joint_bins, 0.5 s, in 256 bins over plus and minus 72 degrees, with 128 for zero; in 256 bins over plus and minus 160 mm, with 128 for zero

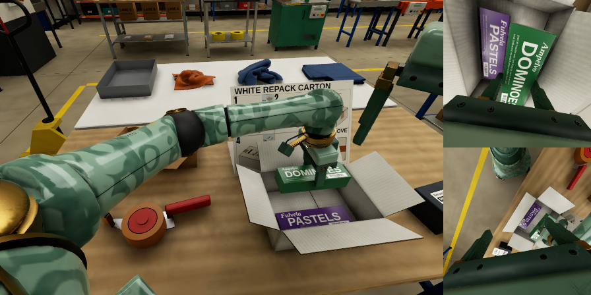R joints 134 14 -97 91 -92 113 -141, 412 -14 409, 0 0 -100, 0 100 0, 110. L joints 78 20 -69 72 100 -104 35, 598 101 138, 14 -14 -98, 71 71 0, 57. Torso joints 329. Base. Head 38 41. Camera 137 52 573, 59 46 -66, 61 -79 0

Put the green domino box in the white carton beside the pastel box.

128 128 128 128 128 128 128 255 116 124 127 118 112 145 115 110 128 128 128 128 128 128
